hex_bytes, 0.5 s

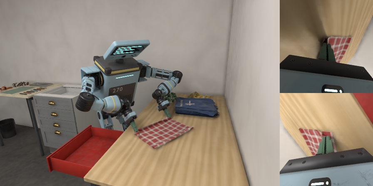R -58 601 1095, 38 77 -51, -47 64 61, 3. L 206 598 1295, 39 77 -50, 47 -63 -62, 3. Base. Camera 1448, -1 29 96, 100 5 0

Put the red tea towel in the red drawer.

8008027F9800800800E068007FD7F9800800800E06800800800
